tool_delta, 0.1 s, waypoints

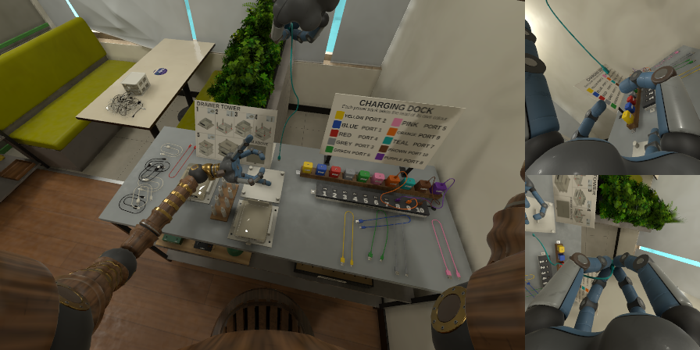R 68 193 569, -3 71 71, 70 -49 52, 11, tips 0 -16 178, 16 0 179, 0 15 179, -15 -1 179. L 8 632 510, 97 -24 0, 0 0 -100, 40, tips 0 29 162, 146 0 158, 0 -30 163, -144 0 159. Base. Head 0 54. Camera 885, 0 81 58, 100 0 0

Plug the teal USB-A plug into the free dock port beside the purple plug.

R500500500500500500489t500505497i494498497m498496498r508499496 L500500499500500500501t500500500i499500501m500500500r499500499 B500500500 E500504
